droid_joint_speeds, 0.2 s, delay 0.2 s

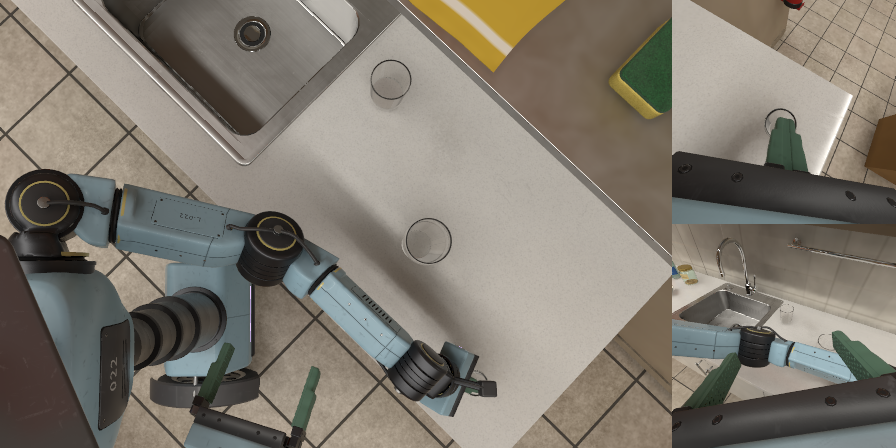R joints 74 23 -35 130 -103 79 11, 343 26 414, 31 85 -42, 94 -22 25, 110. L joints 69 -6 -58 47 -143 59 22, 677 -66 109, 60 -27 -75, -42 -91 -1, 0. Torso joints 354. Camera 429 147 1112, 0 8 -100, 100 -1 0

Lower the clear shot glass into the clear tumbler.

[0.00, 0.00, 0.00, 0.00, 0.00, 0.00, 0.00, 0.00, 0.09, -0.27, 0.02, -0.68, 0.09, -0.35, -0.25, 1.00, 0.000]
